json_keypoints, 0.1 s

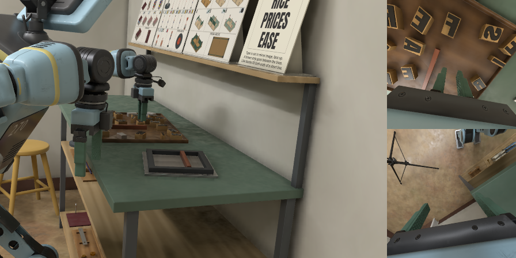R 380 -305 118, 0 0 -100, 0 100 0, 110. L 371 475 66, 0 0 -100, 48 -88 0, 24. Base. Camera 625 -1198 410, -3 98 -22, 100 5 8
{"right": {"points": [380.1, -304.7, 237.8, 380.1, -369.6, 117.7, 380.1, -239.6, 117.9]}, "left": {"points": [370.4, 474.5, 186.4, 381.4, 455.5, 66.3, 360.1, 494.4, 66.4]}, "base": [0.0, 0.0, 0.000]}

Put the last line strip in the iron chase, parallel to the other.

{"right": {"points": [380.3, -304.7, 237.7, 380.3, -369.7, 117.7, 380.2, -239.7, 117.7]}, "left": {"points": [347.7, 511.2, 178.4, 355.8, 490.9, 58.3, 340.5, 532.4, 58.4]}, "base": [-0.3, 0.1, 0.000]}
